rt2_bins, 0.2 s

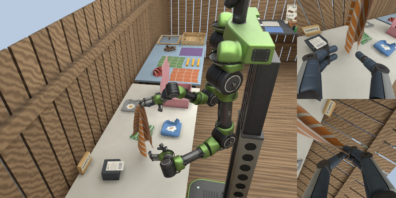R 540 41 451, 93 19 -31, 15 57 81, 0, tips 0 -4 145, 12 0 147, -12 4 147. L 425 209 231, 71 -57 -42, -62 -78 0, 44, tips 0 31 146, 12 -30 146, -12 -30 146. Base. Camera 152 1161 1299, 24 -79 -56, -97 -24 -7

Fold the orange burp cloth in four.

0 128 128 128 128 128 128 255 128 128 128 128 128 128 128 128 128 128 128 128 128 128 128 165 128 128 128 128 128 128 128 128 128 128 128 128
